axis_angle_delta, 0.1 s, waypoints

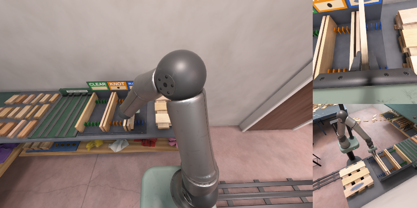R 487 297 179, 71 6 -70, 3 -100 -6, 16. Base. Camera 11 148 738, 67 -2 -74, -3 -100 0

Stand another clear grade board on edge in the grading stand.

position: -0.4 7.5 0.7; rotation: -0.89 0.27 0.37 3.9; gripper: 0.0
base: 0.0 -0.1 0.0
